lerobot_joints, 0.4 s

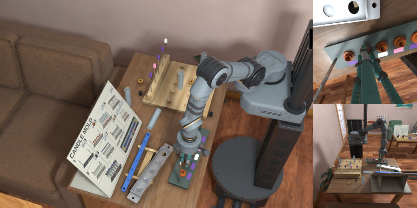R joints -55 0 48 120 -3 13 32, 335 393 41, 0 1 -100, 33 -94 -1, 21. Torso joints 795. Base. Camera 241 1234 1498, 16 -60 -78, -97 -25 -1
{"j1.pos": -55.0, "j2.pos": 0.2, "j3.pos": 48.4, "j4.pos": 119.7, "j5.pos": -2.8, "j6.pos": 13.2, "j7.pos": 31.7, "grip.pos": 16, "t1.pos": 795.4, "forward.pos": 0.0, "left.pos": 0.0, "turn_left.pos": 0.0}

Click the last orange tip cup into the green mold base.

{"j1.pos": -55.0, "j2.pos": 0.2, "j3.pos": 50.4, "j4.pos": 118.9, "j5.pos": -2.5, "j6.pos": 11.9, "j7.pos": 32.1, "grip.pos": 9, "t1.pos": 795.2, "forward.pos": 0.1, "left.pos": 0.0, "turn_left.pos": 0.0}
